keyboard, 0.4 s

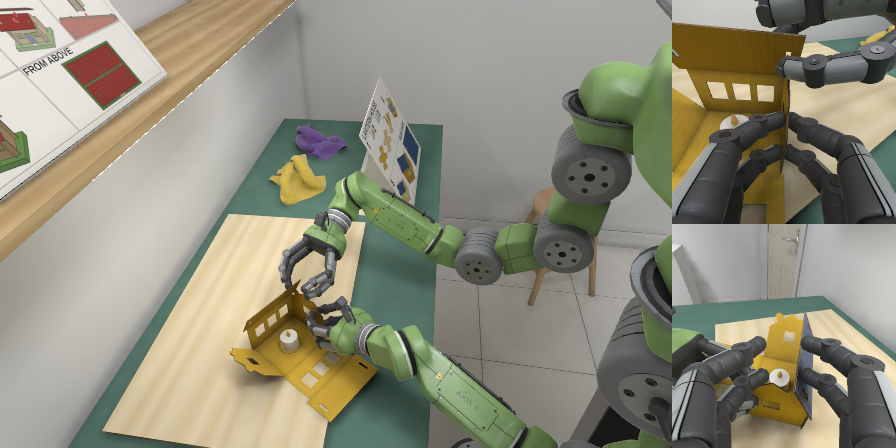R -115 668 646, -51 36 -78, -86 -12 51, 32, tips 18 -24 147, 18 24 147, -18 24 147, -18 -24 147. L -77 752 622, -65 41 64, 68 -6 73, 0, tips 19 7 146, 18 -5 146, -18 -7 146, -18 5 146. Base. Camera 816, -3 62 78, 100 5 0

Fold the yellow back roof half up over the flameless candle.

R> d3 f5 s3 i3 q3 j6 middle 0 -1 0
